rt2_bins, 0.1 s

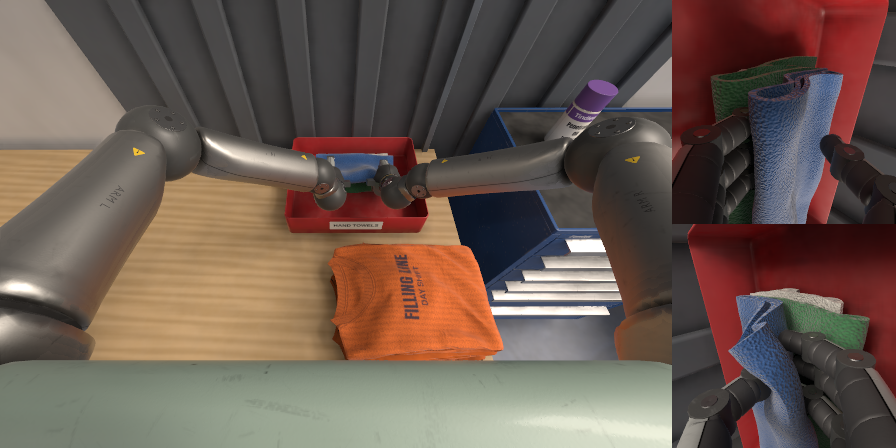R 719 -141 868, 80 1 -59, -59 0 -80, 7, tips 0 -10 147, 23 5 147, 0 14 148, -23 4 147. L 714 15 866, 80 1 -60, 60 1 80, 33, tips 0 39 146, 23 -11 147, 0 -12 147, -23 -11 147. Base. Head 0 57. Camera 126 -1 1508, 54 0 -84, 0 -100 0

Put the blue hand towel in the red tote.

0 128 128 128 128 128 128 240 128 128 128 128 129 128 128 128 128 128 128 128 128 128 128 128 128 128 181 128 128 128 128 128 128 128 128 128 128 128 128 128 128 128 128 128
